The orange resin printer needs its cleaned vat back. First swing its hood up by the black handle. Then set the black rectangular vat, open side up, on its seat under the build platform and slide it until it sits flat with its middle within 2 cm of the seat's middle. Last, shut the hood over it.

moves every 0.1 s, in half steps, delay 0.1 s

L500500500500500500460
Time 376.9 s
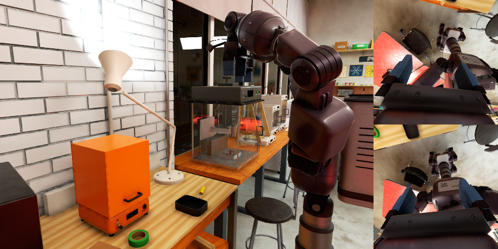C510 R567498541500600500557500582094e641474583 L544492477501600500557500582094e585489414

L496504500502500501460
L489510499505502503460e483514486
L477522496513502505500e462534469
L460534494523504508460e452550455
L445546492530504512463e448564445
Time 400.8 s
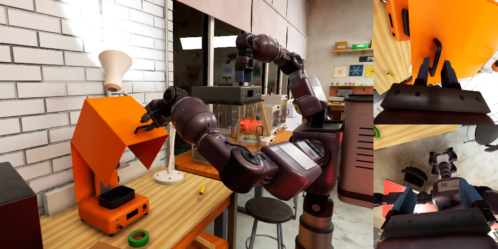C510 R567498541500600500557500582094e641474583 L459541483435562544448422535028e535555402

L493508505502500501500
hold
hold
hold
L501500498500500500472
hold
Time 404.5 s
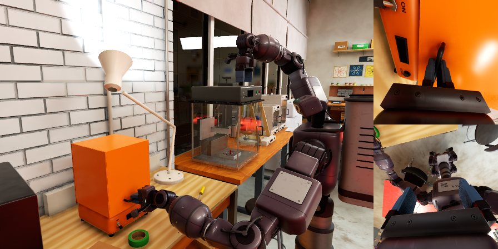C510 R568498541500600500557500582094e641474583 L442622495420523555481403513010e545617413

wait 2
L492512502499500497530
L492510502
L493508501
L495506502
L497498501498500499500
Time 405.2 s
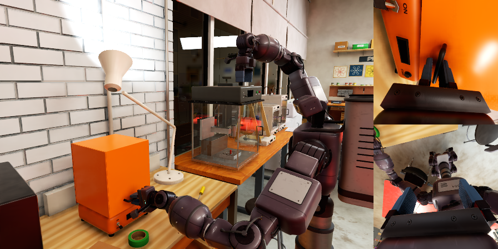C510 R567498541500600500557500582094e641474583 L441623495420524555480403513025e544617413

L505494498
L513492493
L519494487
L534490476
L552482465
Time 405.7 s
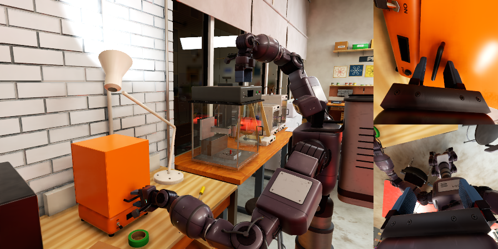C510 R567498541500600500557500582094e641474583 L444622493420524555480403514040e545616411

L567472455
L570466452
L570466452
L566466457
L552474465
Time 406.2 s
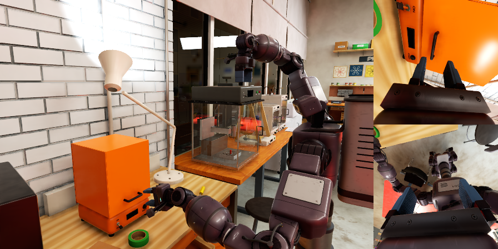C510 R567498541500600500557500582094e641474583 L460614482420524555480403514040e557614398

L534482476
L516492488
hold
hold
hold
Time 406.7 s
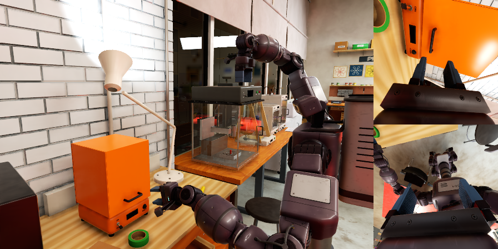C510 R567498541500600500557500582094e641474583 L467611478420524555480403514040e564612391

hold
hold
hold
hold
hold
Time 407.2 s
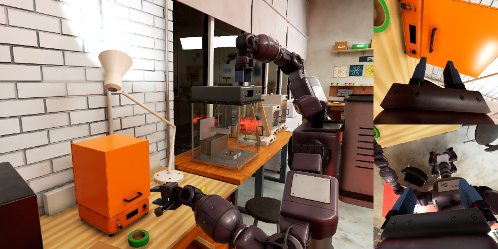C510 R567498541500600500557500582094e641474583 L467611478420524555480403514040e564612391

hold
hold
hold
hold
hold
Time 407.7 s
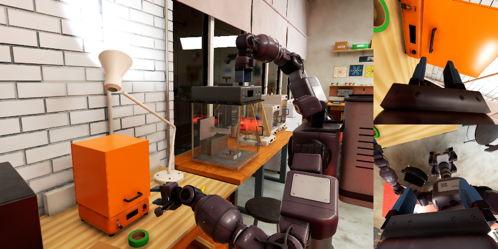C510 R567498541500600500557500582094e641474583 L467611478420524555480403514040e564612391

done
